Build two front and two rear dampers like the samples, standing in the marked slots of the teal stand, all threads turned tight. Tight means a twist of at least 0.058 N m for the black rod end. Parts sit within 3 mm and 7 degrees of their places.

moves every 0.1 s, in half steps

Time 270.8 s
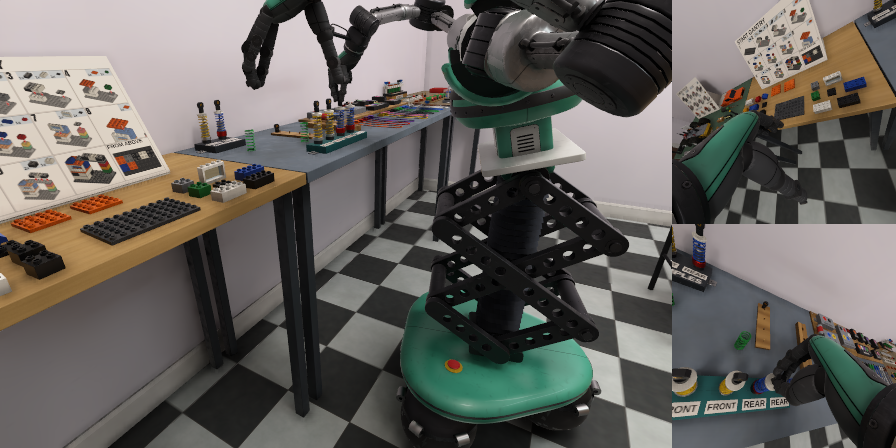C524 R505526544500600499455501589004t515535624i524553626m506554625r490542557l478541551e577467584 L487504390501600500599499487096t515512623i521394624m504394625r487393622l472396602e570500345

R502498499502590499500i500501500m500501500e431466442
R502498499503548498500t500499500i500502500m500502500
R502500499500490497500t500499500i500503500m500502500e506486495
R502500499499434498500t500498500i500503500m500503500
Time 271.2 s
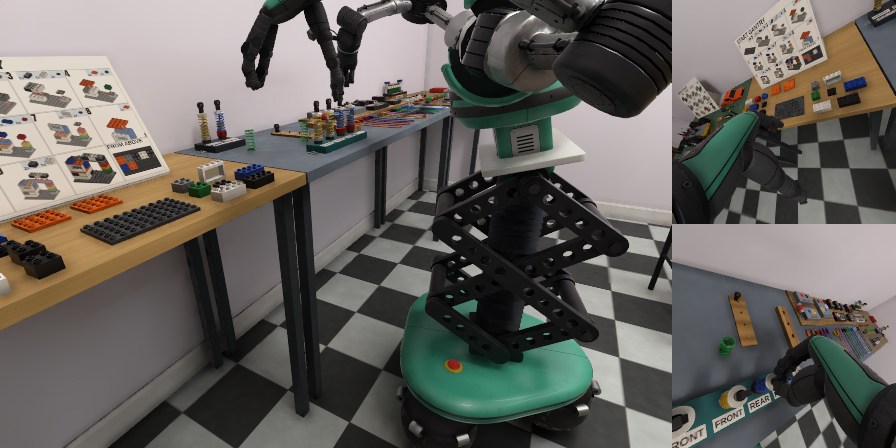C524 R505527543500600500472500596009t514533624i524555626m506557626r491541557l478540552e570462578 L487504390501600500599499487096t515512623i521394624m504394625r487393622l472396602e570500345

R503498500499400498500t500492500i500513500m500510499r500499502l501500502
R503498500500388500500t501493500r499501505l501499504
R503500500500384500500t501497500i500509500m500507500r499500505l500499503
R502500499500384500500
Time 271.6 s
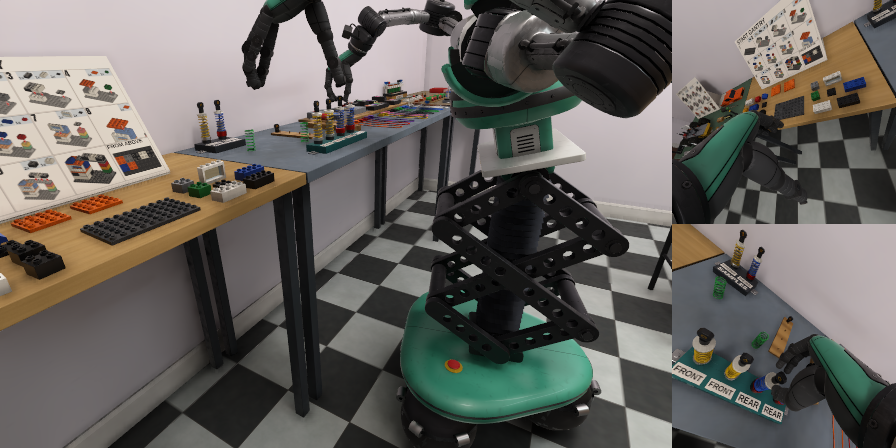C524 R505526543502600500412501547025t515526624i524567626m506567625r490541561l478539556e587470589 L487504390501600500599499487096t515512623i521394624m504394625r487393622l472396602e570500345

R502498499500388500500r500500502l500500502e582556536
R503500500498392501500r500500502
R501500502498396501500r500500502
R501500502498398501500r500500502l501500502
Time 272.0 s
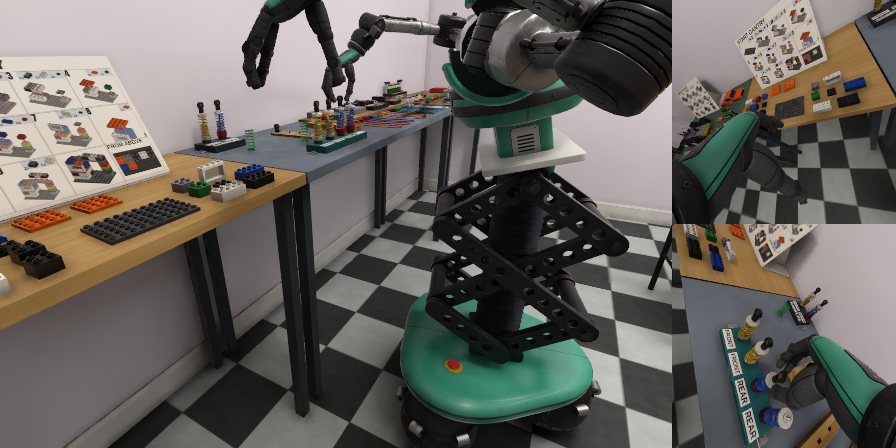C524 R506527543501600501404501472025t515527624i524567626m506567625r490540564l478539558e600481595 L487504390501600500599499487096t515512623i521394624m504394625r487393622l472396602e570499345

R500498503497400500500r500500502
R500498503497400500500r500500502
R501500502497398500500l500500501
R500500500497394500500e436498491
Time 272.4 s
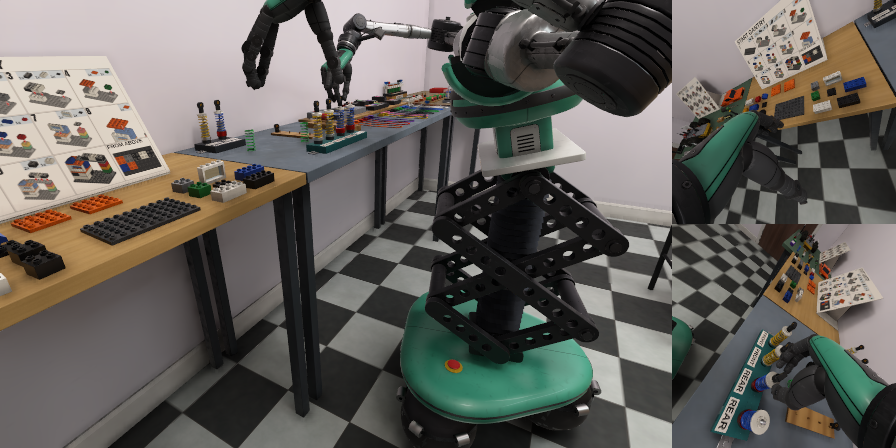C524 R506526543501600500447501415025t515527624i524567626m506567625r490540566l479539559e595484595 L487504390501600500599499487096t515512623i521394624m504394625r487393622l472396602e570499345

R500500500500388500500t500501500i500497500m500498500
R498498501500386500500t500504500i500493500m500495500
R498500501500388500500t500504500e406494466
R500500500499422498500t500504500i500493499m500495500
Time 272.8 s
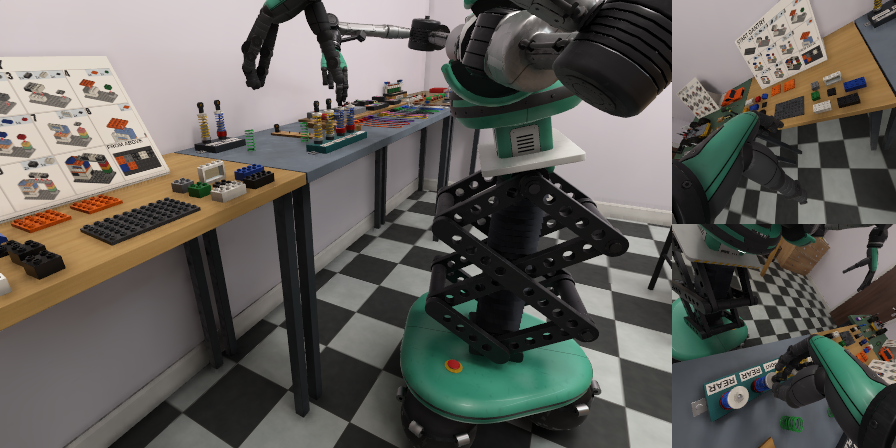C524 R505526544500600500523500403016t515531624i524561626m506562625r490540566l479539560e577483590 L487504390501600500599499487096t515512623i521394624m504394625r487393622l472396602e570500345

R500498500500466500500t500504500i500493499m500495500
Rt500504500i500494500m500495500
Rt500504500i500495500m500495500
Rt500504500i500495500m500495500
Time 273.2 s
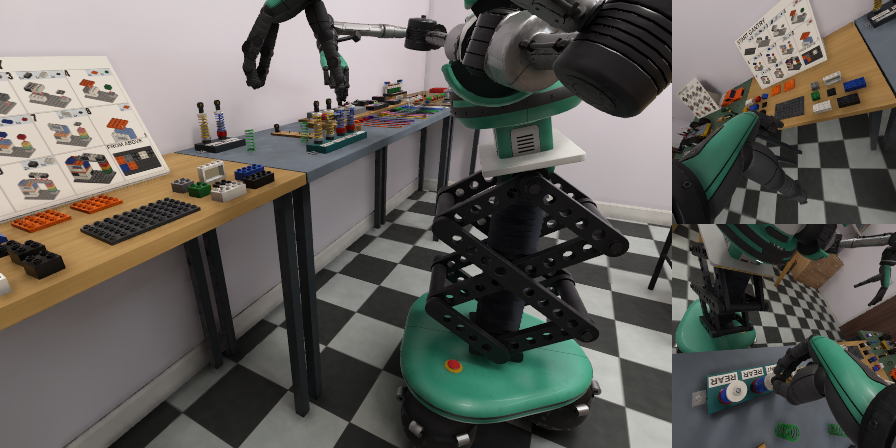C524 R506526544500600500529500404007t515534624i524555626m506557625r490540566l479539560e574483588 L487504390500600500599500487096t515512623i521394624m504394625r487393622l472396602e570500345

Rt500499500i499499500m500495500
R500502500502518499500t500502499i499498499m500499499
R500502500502560499500t500509497i499496498m500498498r500500499l500500499
R503502500500596500500t501516495i499494498m500496497r500500497l501500497e579500531
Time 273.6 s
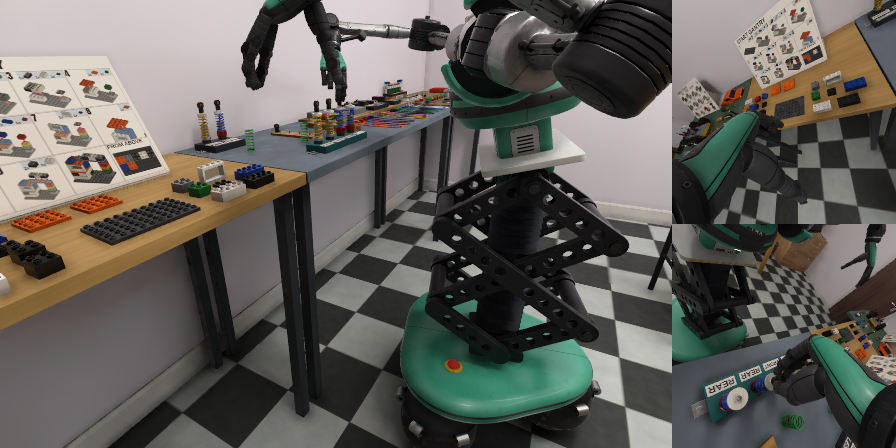C524 R505526544501600501502501400005t515535624i524553625m506556625r490541565l478539559e578483590 L487504390501600500599499487096t515512623i521394624m504394625r487393622l472396602e570500345

R503500500498610501500t502517495i498493498m500493497
R502500499500612503500t502515495r500500497l501501497
R500500497500610500500i498493497r500500497l501501497
R500500497500606500500e560496507
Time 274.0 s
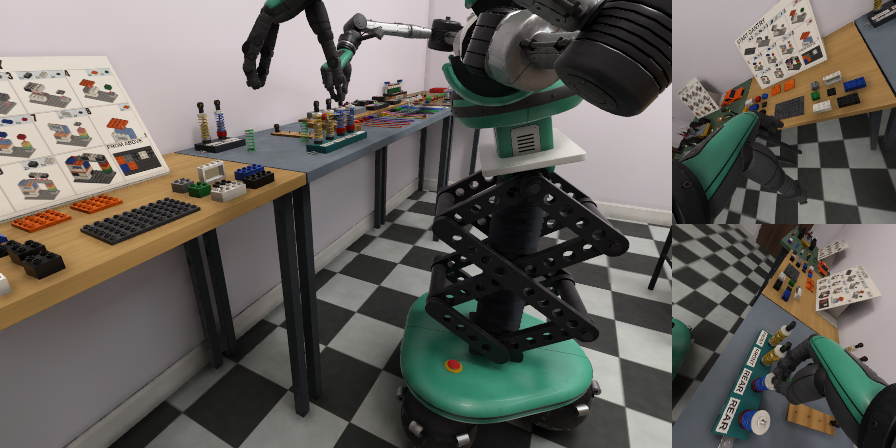C524 R506526543502600501430502428003t515536624i523553626m507555625r490540561l479540555e595484595 L487504390501600500599499487096t515512623i521394624m504394625r487393622l472396602e570500345

R499500498500602503500r500500497l500500498
R499500498500600503500
R499500498500600500500m499493496r500501497l500500498
R499500498500602500500e476464491
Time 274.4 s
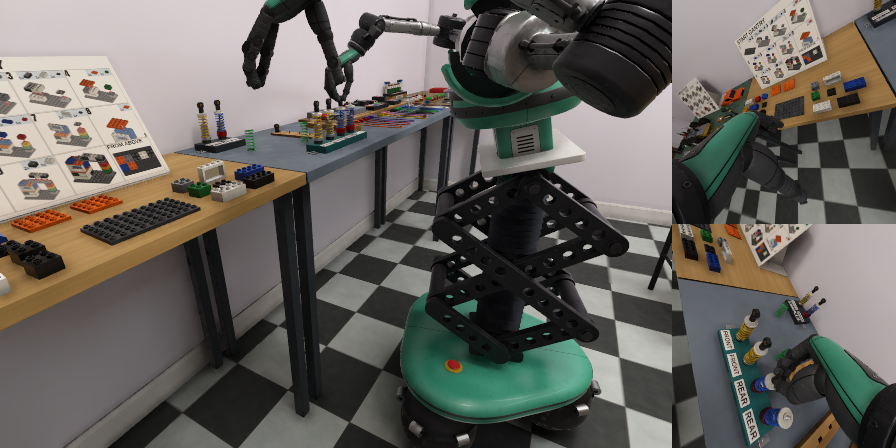C524 R505527543501600500400501492003t515536624i524553625m507555625r490541558l479540553e600481595 L487504390501600500599499487096t515512623i521394624m504394625r487393622l472396602e570500345

R499500498500606500500
R500500500503610500500m499493497r499501498l500501499
R498500501502614499500e409440459
R497500500502616499500t502513496
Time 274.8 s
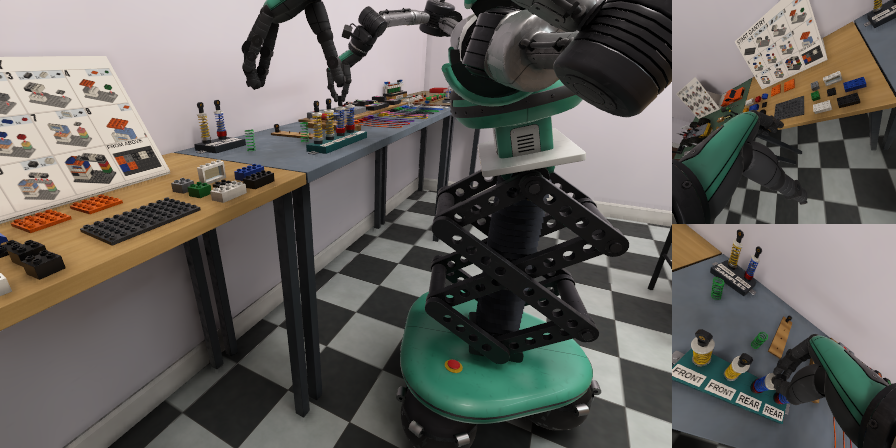C524 R505526543500600499425501566003t515536624i524553625m506556625r490542556l478541552e587471590 L487504390501600500599499487096t515512623i521394624m504394625r487393622l472396602e570500345

R498500501502616499500t501506498i499497499m500497498e400450438
R500500500502614499500t500499500i500501500m501500500r501500501l500499501
R500498500502586499500m500501500
R502500499500542497500t500499500i500502500m500502500
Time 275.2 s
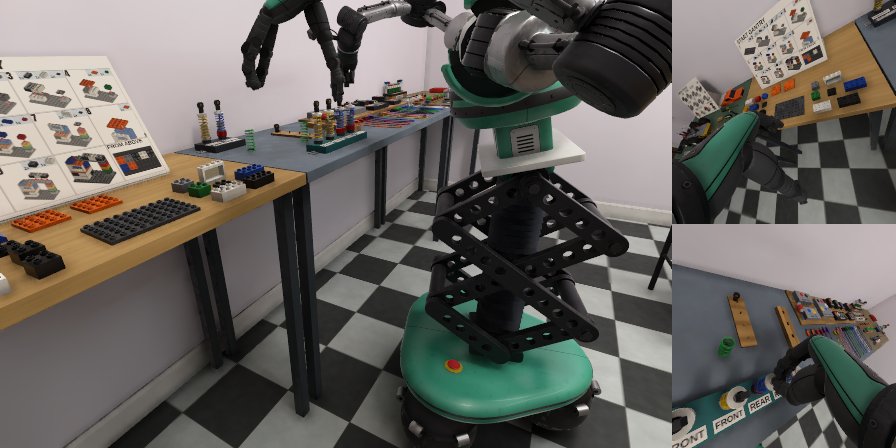C524 R505526544500600500483500599007t514534624i524554626m507557625r491542557l478540552e569464579 L487504390501600500599499487096t515512623i521394624m504394625r487393622l472396602e570500345

R503500500500486497500t500498500i500502500m500502500e509498506
R503500500500434497500t500497500i500504500m500503500
R502498499500406500500t500492500i500511500m500509500r499499502l501500502e572518548
R502500499500398500500t501494500r499499504l500500503
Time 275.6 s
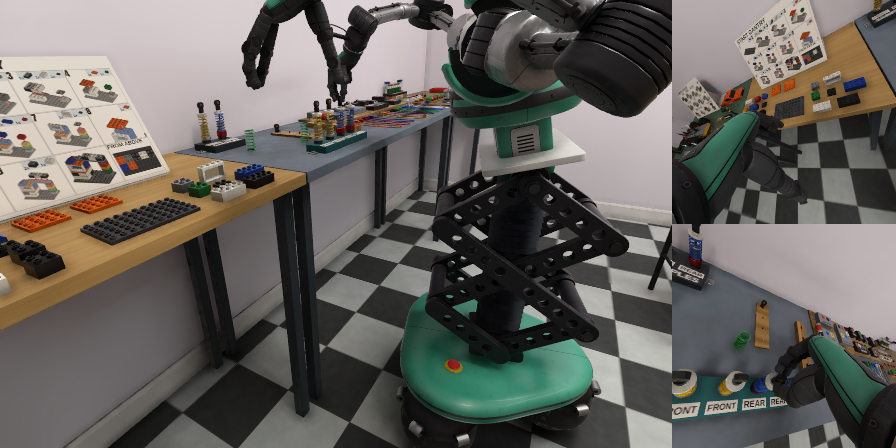C524 R505526543501600500440501580019t514529624i524562625m507563625r490541559l479540554e576466584 L487504390501600500599499487096t515512623i521394624m504394625r487393622l472396602e570500345

R502500499500396500500
R502500499500396500500i500503500e591550547
R503500500500396500500r500500502l501500502
R503498500500396500500r500500502
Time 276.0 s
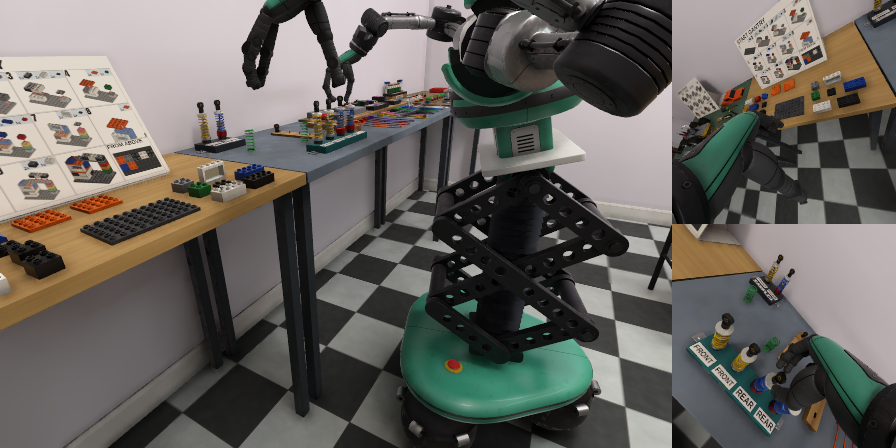C524 R505527543501600501402501518025t515527624i524567625m507567625r490541562l478540556e594475593 L487504390501600500599499487096t515512623i521394624m504394625r487393622l472396602e570500345

R503500500497396500500r500500502
R501500502497398500500r500500502l500500502
R500498503498400501500r500500502e508518504
R498498501498402501500r500500502
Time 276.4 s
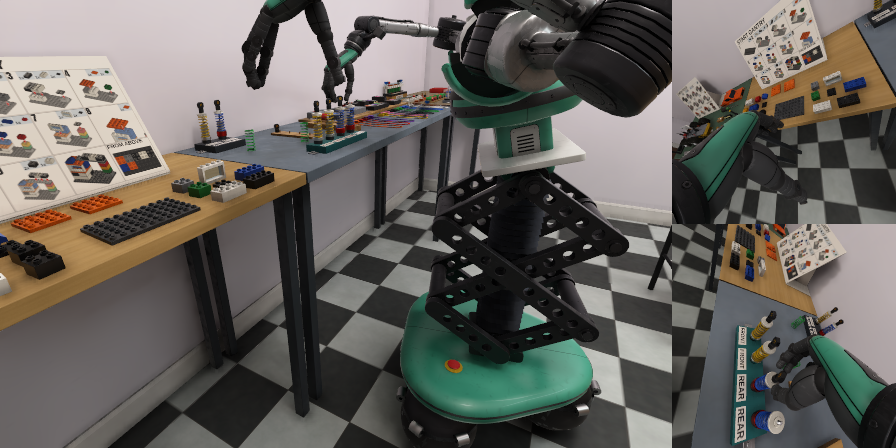C524 R506527543501600501415501448025t515526624i524567625m507567625r490541565l478540558e600483595 L487504390501600500599499487096t515512623i521394624m504394625r487393622l472396602e570500345

R500500500497402500500l501500501
R501500502499398498500r500499501e446496491
R501500502499396498500
R500498500498396501500
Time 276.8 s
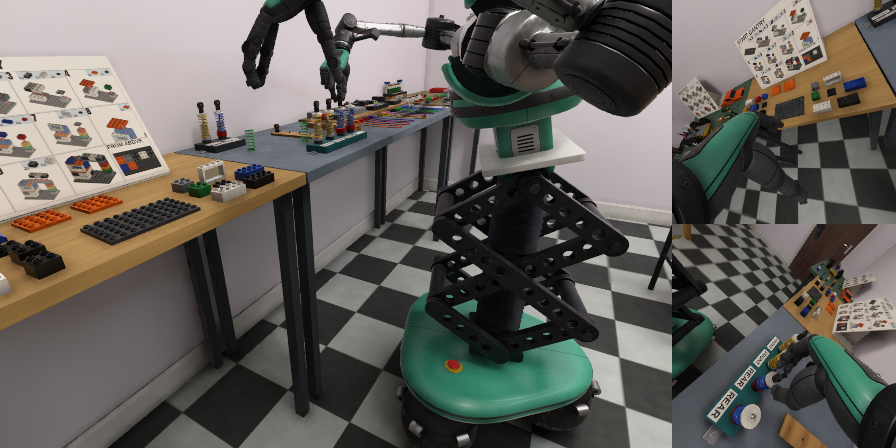C524 R506527544501600501471501404025t515526624i524567625m507567625r490540566l479540559e590482594 L487504390500600500599500487096t515512623i521394624m504394625r487393622l472396602e570500345

R500500500497396500500t500505500i500495500m500495500l500499500
R498500501500396500500e412496466
R498500501500414500500i500494500m500495500
R500500500500454500500t500504500i500494500m500495500
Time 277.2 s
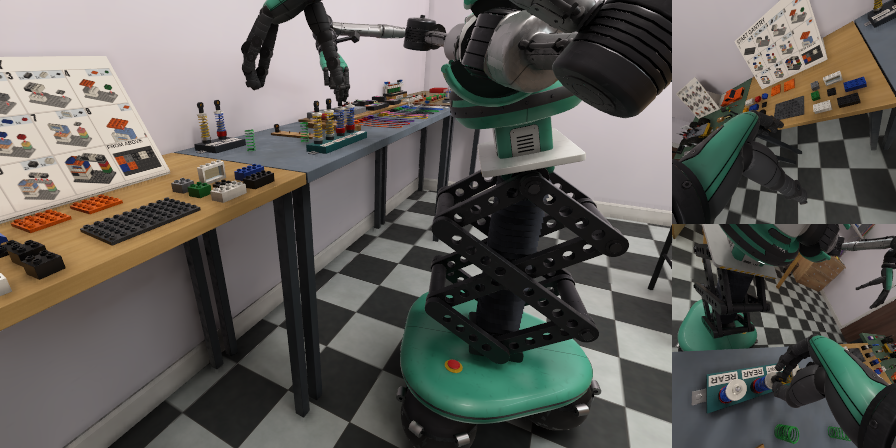C524 R505527544501600499536499407015t515531624i524561626m507562625r490540566l479539559e573482588 L487504390501600500599499487096t515512623i521394624m504394625r487393622l472396602e570500345

Rt500504500i500494500m500495500
Ri500494500m500495500
Rt500504500i500494500m500495500
Rt500504500i500494500m500495500
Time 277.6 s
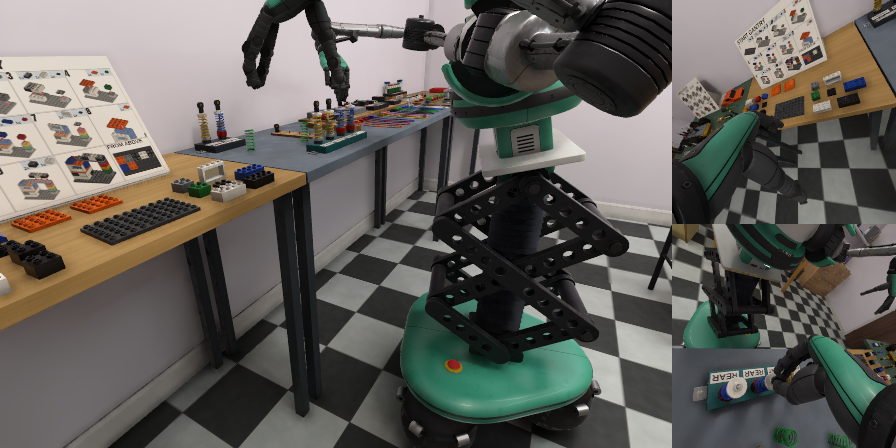C524 R506526544501600500537499407006t515534625i524555626m507556626r490540566l479539559e572483587 L487504390501600500599500487096t515512623i521394624m504394625r487393622l472396602e570500345

Rt500499500i500499499m500494500
Rt500505498i499496498m499498498
R500500500502520499500t501512496i498494497m499497497r500501498l500501498
R500500500502564499500t502518494i498493497m499496496r500500497l501500497e550496523
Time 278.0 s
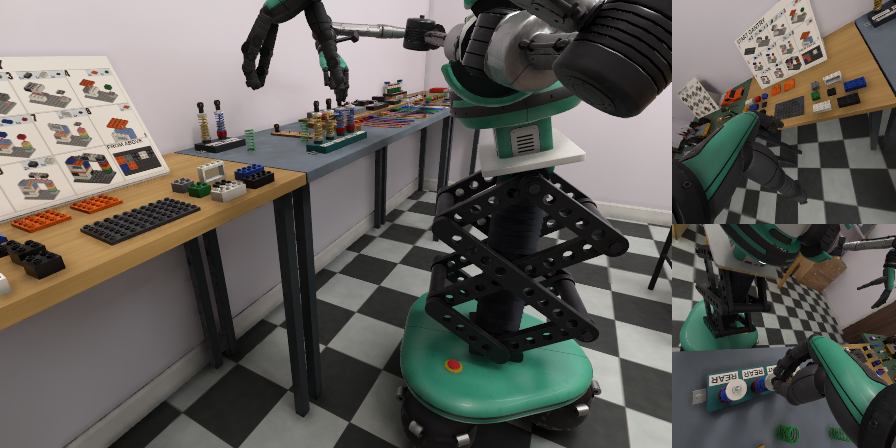C524 R505527544501600500533500405004t515535624i524553625m506554625r490540565l479539559e573483588 L487504390501600500599499487096t515512623i521394624m504394625r487393622l472396602e570500345

R500498500501600502500t502516495m500494497r500500497l501501497
R503498500500614503500r500500497l501501497
R502498499498614501500i498492497r500500497e595502526 Le498500501
R500498497498612501500m499493497r500500497l500500498
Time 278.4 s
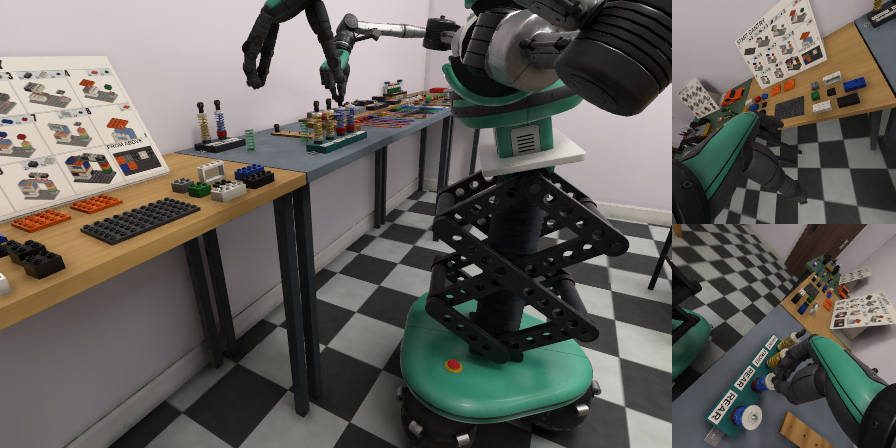C524 R506527544501600501459501409003t515536624i523554625m507555625r490540561l479540555e591483594 L487504390501600500599499487096t515512623i521394624m504394625r487393622l472396602e570499345

R500498497501608502500r500500497l500500498
R500498497501604502500
R500498497500602503500r500501497l500501498e523484497
R499500498498600501500
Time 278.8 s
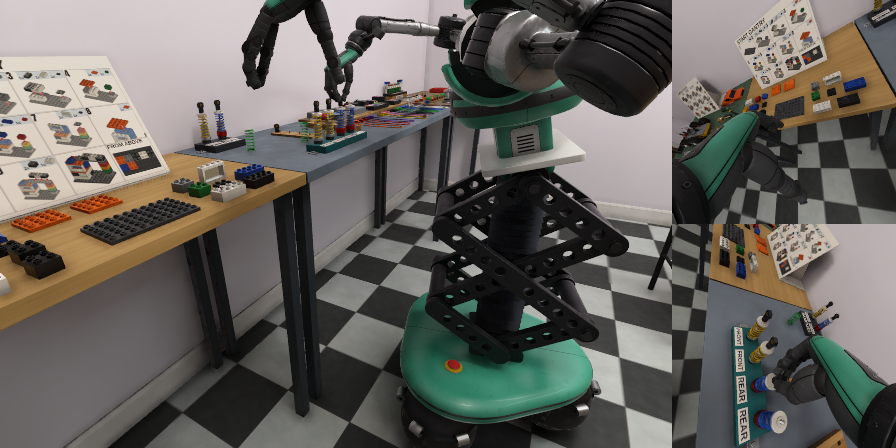C524 R506527543501600501407501462003t515536624i523554625m506555625r490540558l479540553e600482595 L487504390501600500599499487096t515512623i521394624m504394625r487393622l472396602e570500345

R499498498500600500500
R497500500500606500500r500501499l500501499
R497498500501612502500e431444472
R498498501503616500500
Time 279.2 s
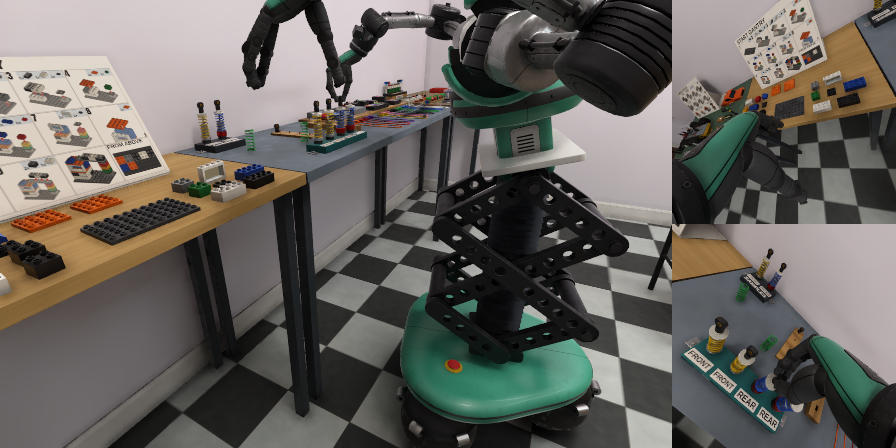C524 R505527543500600499411501545003t515536624i523554625m506555625r490541556l478542551e592474592 L487504390501600500599499487096t515512623i521394624m504394625r487393622l472396602e570500345

R498498501502616499500i499493498r500501499e402438447
R498500501502616499500t501507498i500497499m500497499r500501500
R500500500502616499500t500499500i500500499m500501500r500499500e401462432
R502500499502588499500i499501500r500499500
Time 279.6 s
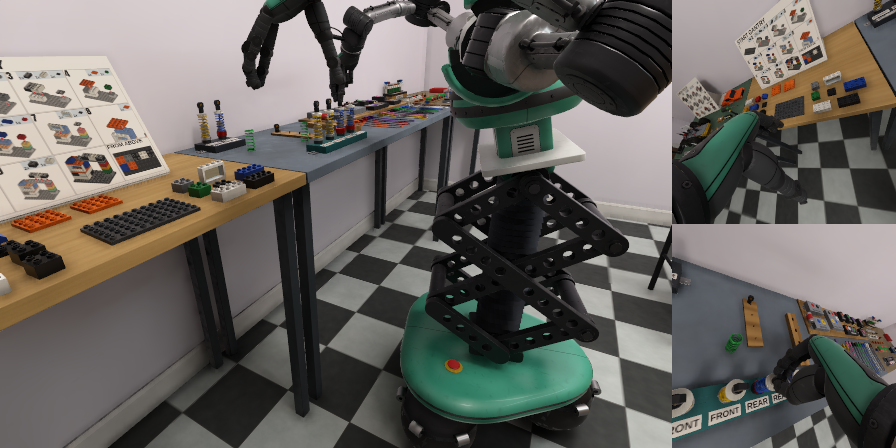C524 R505527544500600500472500596006t515534624i524554625m506556626r490541556l478542551e573464581 L487504390501600500599499487096t515512623i521394624m504394625r487393622l472396602e570499345

R502498499500544497500t500498500i499502500m500501500
R503500500500484497500t500498500i500503500m500502500
R503500500500428497500t500497500i500504500m500503500e551512537
R503498500500396500500t500492500i500511500m500510500r500499504l500499501
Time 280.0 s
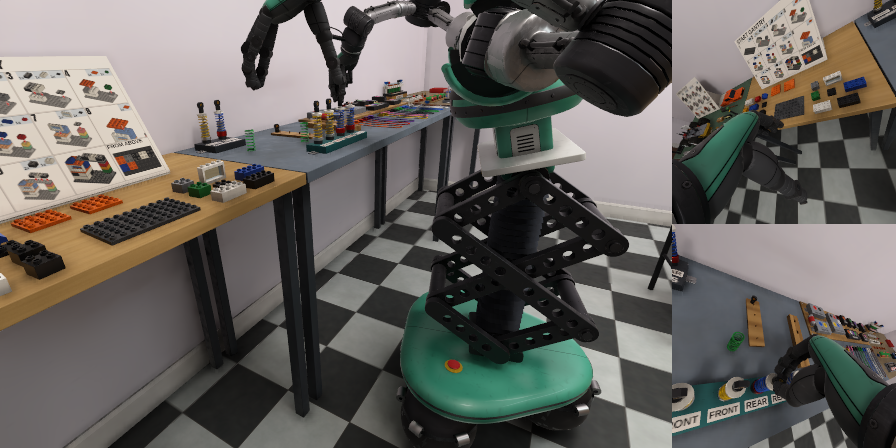C524 R505527544501600500460500592010t514532624i523557625m506558626r490541556l478542551e573464581 L487504390501600500599499487096t515512623i521394624m504394625r487393622l472396602e570499345

R502498499500386500500t501494500l501498505e596540560
R502500499500384500500r500499507l500499504
R502500499500384500500l500499503
R503498500500388500500i501501500l501498503e580556532
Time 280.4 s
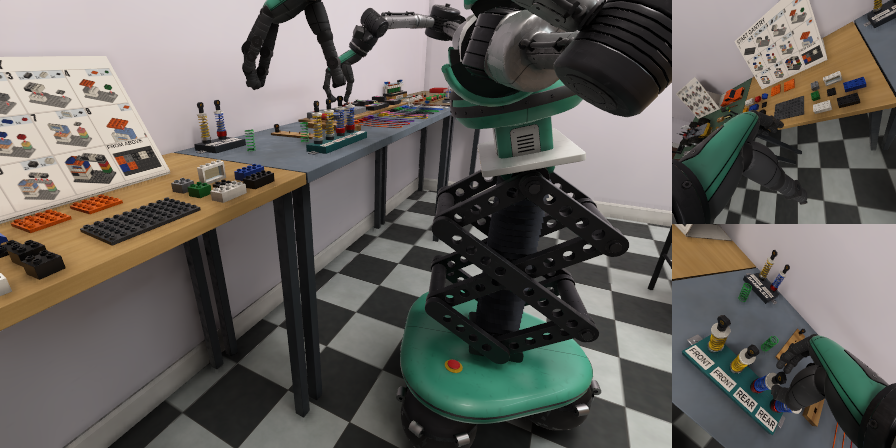C524 R505527543501600501403501523025t515526624i523567625m506567626r491540563l478540556e592474592 L487504390501600500599499487096t515512623i521394624m504394625r487393622l472396602e570500345

R503498500498394501500r500500502l501499504
R501498502497398500500l501499502
R501500502497400500500r500500502l500500501
R498500501497400500500t500501500l500500501
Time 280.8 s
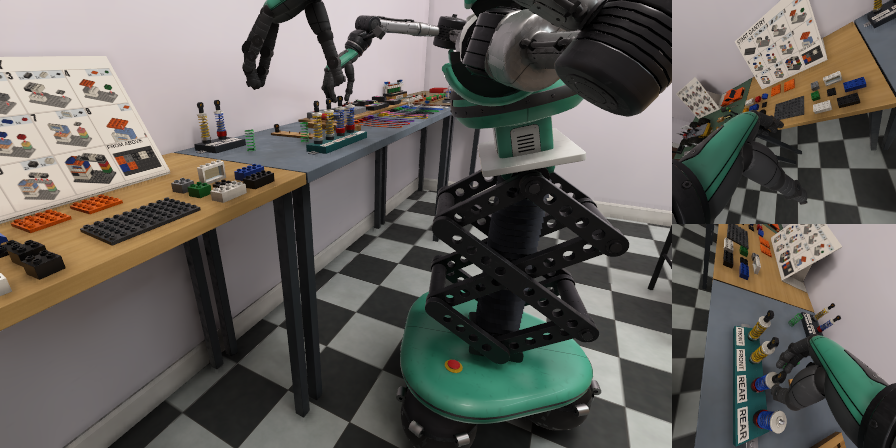C524 R506527543502600501408502460026t515526624i524567625m506567626r491540565l479539558e600482595 L487504390501600500599499487096t515512623i521394624m504394625r487393622l472396602e570499345

R500500503497396500500
R501500502497392500500
R500500500498390501500
R500500500498386501500t500502500i500497500m500497500
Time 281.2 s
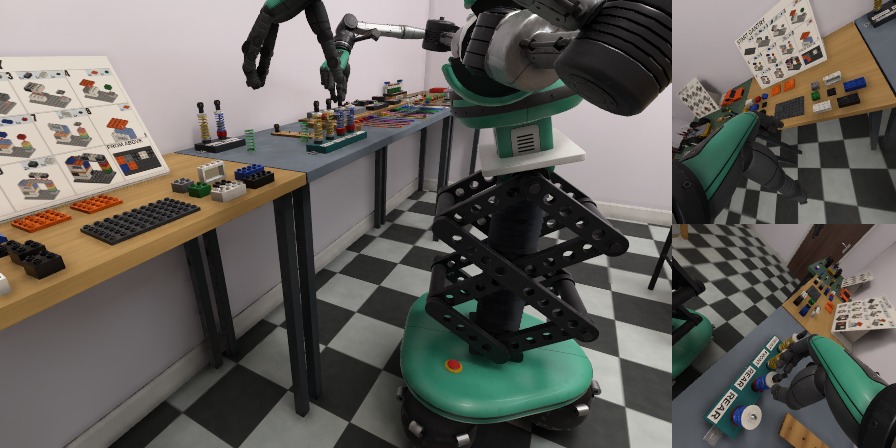C524 R506527544501600501471501404025t515527624i524567625m506567626r491540566l479539559e590484594 L487504390501600500599500487096t515512623i521394624m504394625r487393622l472396602e570499345

R500498500500384500500t500505500i500495500m500494500e404494470
R500498500499390498500i500495500
R500498500499426498500t500504500i500494500m500494500
R500500500t500504500i500494500m500494500
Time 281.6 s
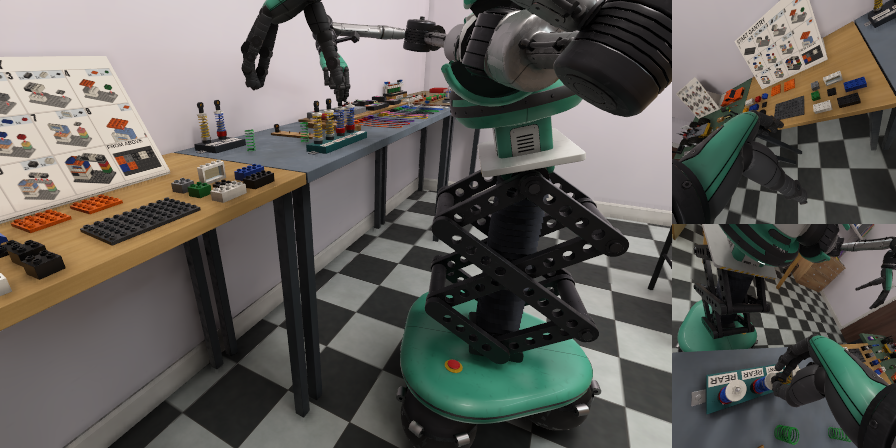C524 R506526544501600499534499406013t515532624i524560626m506560626r491540566l479539559e573484588 L487504390501600500599499487096t515512623i521394624m504394625r487393622l472396602e570499345

Rt500504500i500494500m500494500
Rt500504500i500494500m500494499
R500500500t500504500i500494500m500494499
Rt500502499i499498499m500498499
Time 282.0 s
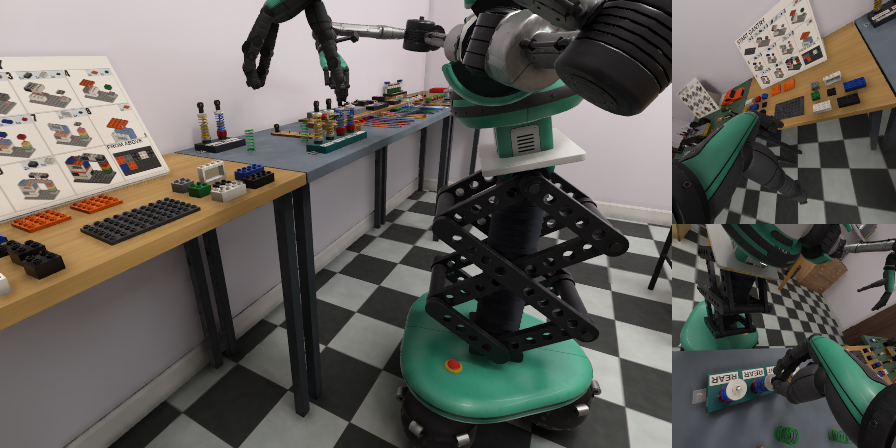C524 R506526544501600500534499406005t515534625i525554626m507554626r491540566l479539559e572483588 L487504390501600500599499487096t515512623i521394624m504394625r487393622l472396602e570499345

R500500500500504500500t500508497i499497498m500497498r500501499l500501499
R501502502501540502500t501514495i498495497m499495497r500500497l500500497
R500500500503586500500t501516494i498494497m499493496l501500497e574500532
R501498502500610500500t502514495r500500497l501500497
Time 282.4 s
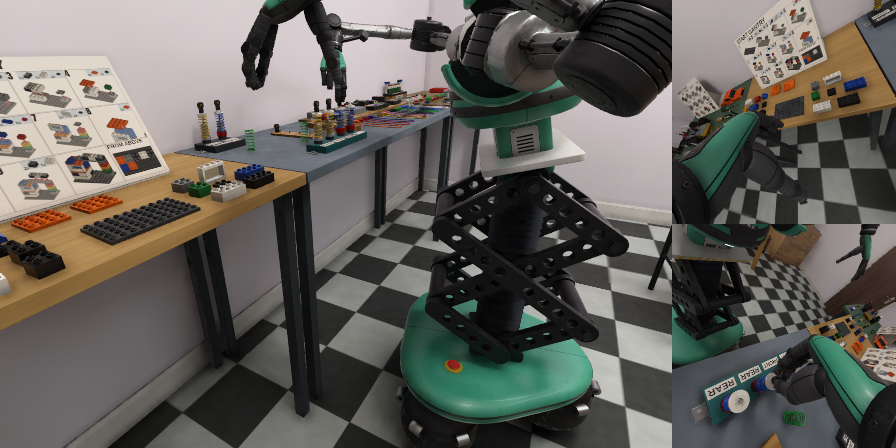C524 R505527544501600501495501400003t515536624i523555625m506555625r491540563l479539557e579484591 L487504390501600500599499487096t515512623i521394624m504394625r487393622l472396602e570500345

R502500499500616500500r500500497l501501497e596500530
R502498499501614502500i499493498
R500498497500608503500r499500497l500500498
R499500498500604503500r499500497l500500498e552498506
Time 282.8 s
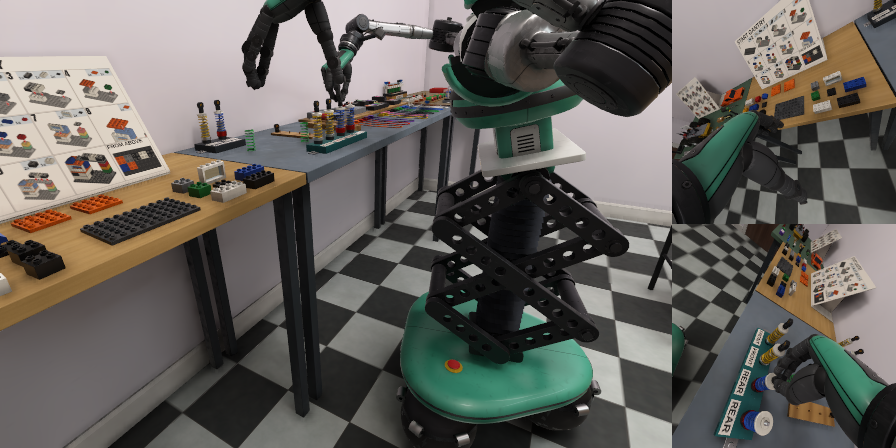C524 R506527543501600501425501434003t515536624i524554625m506554625r490540560l479540554e596484595 L487504390501600500599499487096t515512623i521394624m504394625r487393622l472396602e570499345

R499500498498602501500
R499498498498602501500
R499498498500604500500r500501498l500501499e485474494
R499500498501606502500
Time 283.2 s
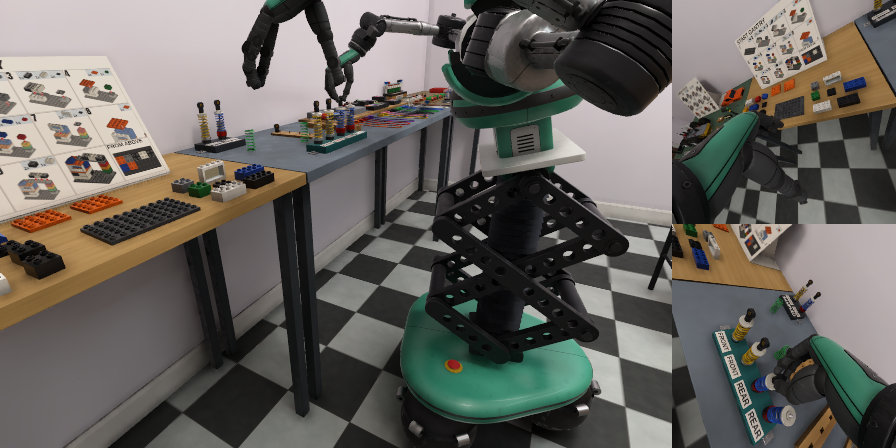C524 R506527543501600500400501501003t515536624i524554625m506554625r490540558l479540552e599481595 L487504390501600500599499487096t515512623i521394624m504394625r487393622l472396602e570499345

R497500500501610502500e437448477
R497500500502614499500m500493497r500502499l500501499
R498498501502618499500
R498498501502618499500t501509497i499496498m500495498r500501500e398446442
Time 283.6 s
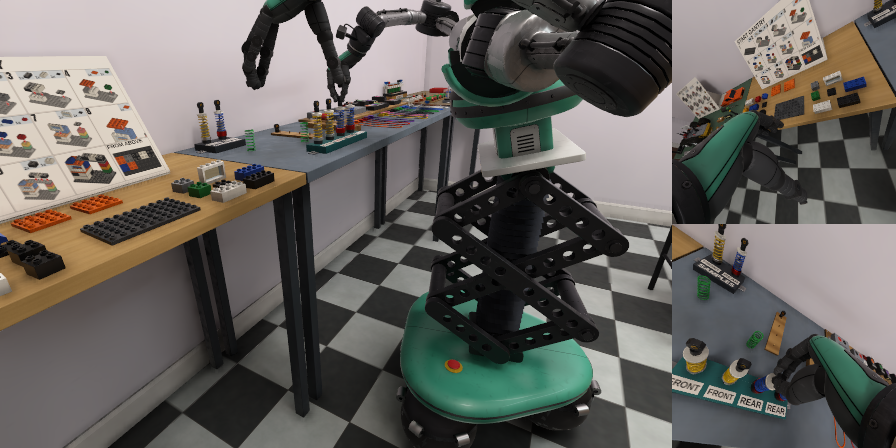C524 R505527543500600499433501574003t516537624i524554625m507555625r490542556l478542551e584471589 L487504390501600500599499487096t515512623i521394624m504394625r487393622l472396602e570499345

R500500500502616499500t500502499i500499499m499499499r500499500l500499501
R500498500502602499500t500499500i500501500m499500500e420464438
R502498499502562499500t500499500i500502500m500501500r500499500e456470455
R500498500500508497500t500498500i500503501m500502500
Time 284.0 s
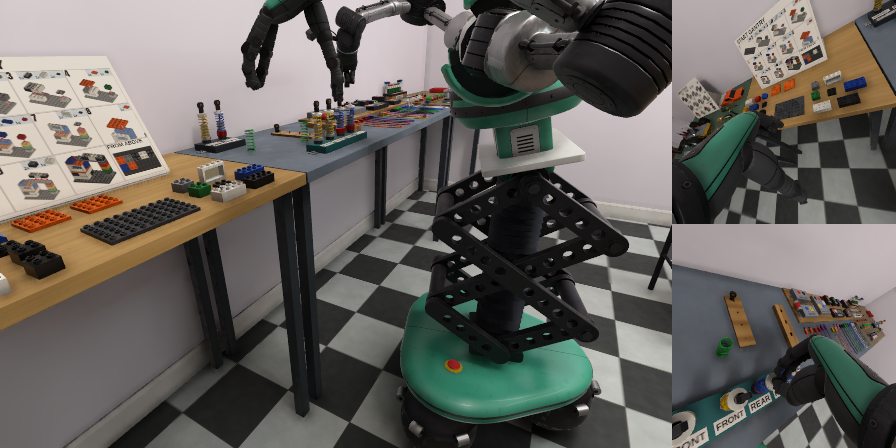C524 R505527544500600500484500599006t515534624i524555625m506556626r490541557l478541552e569463578 L487504390501600500599499487096t515512623i521394624m504394625r487393622l472396602e570500345

R502500499500448497500t500498500i500503501m500503500e537498522
R503500500499406498500t500493500i500509500m500509499r500499502l501500502
R504500499500388500500t500493500i500510500m500509500
R504498499500384500500t500495500m500507500r500500506l501499505
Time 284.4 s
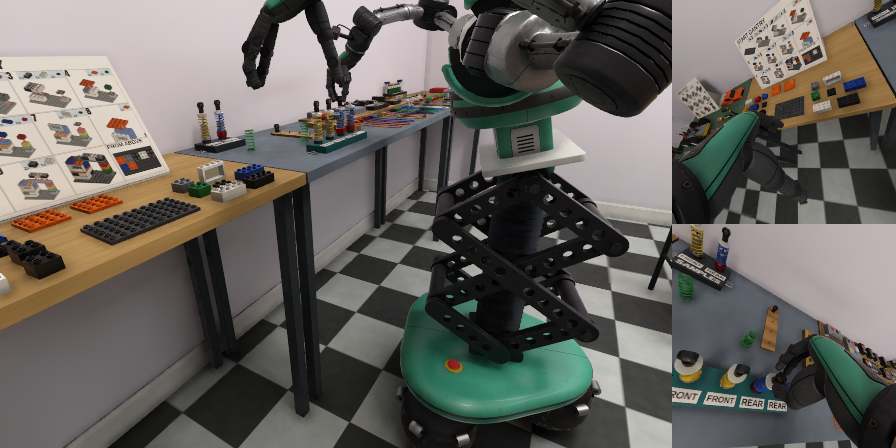C524 R505527543501600500427501568022t515528624i524565625m506565625r490540559l479540554e580466586 L487504390501600500599499487096t515512623i521394624m504394625r487393622l472396602e570500345

R502498499500382500500r500500504l500499503
R500500500500384500500r500499503l500500503
R503500500498390501500r500500502l500500502e572550526
R501500502498396501500r500500502
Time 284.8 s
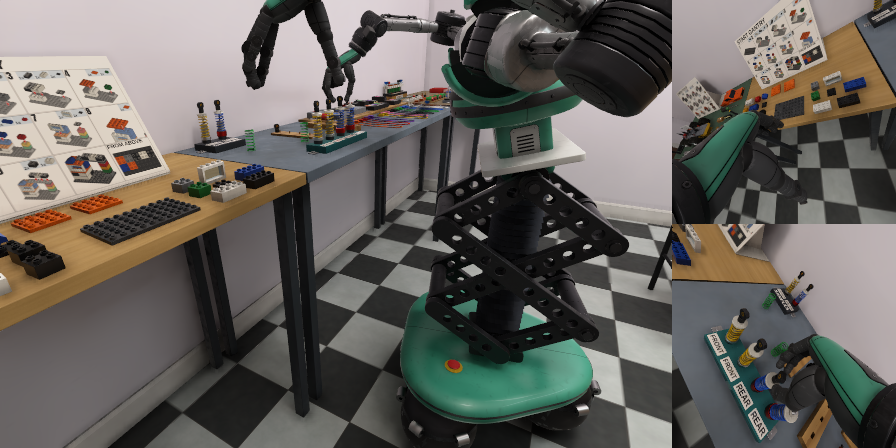C524 R506527543501600501400502494025t515527624i524567626m506566625r490539563l478540558e597479594 L487504390501600500599499487096t515512623i521394624m504394625r487393622l472396602e570500345

R501498502498398501500l500500502
R501500502497400500500r500500502
R500498503497398500500l500500501
R498500501497394500500r500501501
